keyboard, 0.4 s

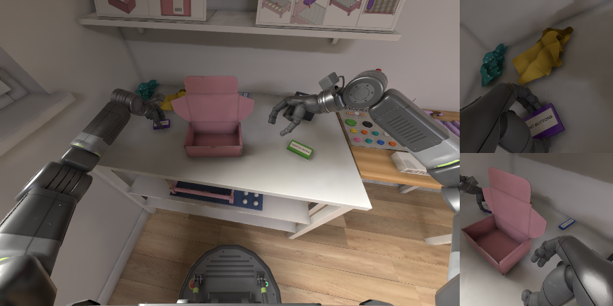R 158 348 378, -47 86 -18, -36 1 93, 47, tips 15 16 124, 24 78 126, 7 78 126, -10 41 66, -21 39 59. L -326 497 563, 14 99 3, 23 0 -97, 46, tips 15 -16 124, 24 -76 125, 7 -77 125, -10 -40 59, -21 -40 54. Base. Head 0 46. Camera 514, 0 79 61, 100 0 0

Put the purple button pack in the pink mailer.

L> r15 x15 little 0 -1 -1
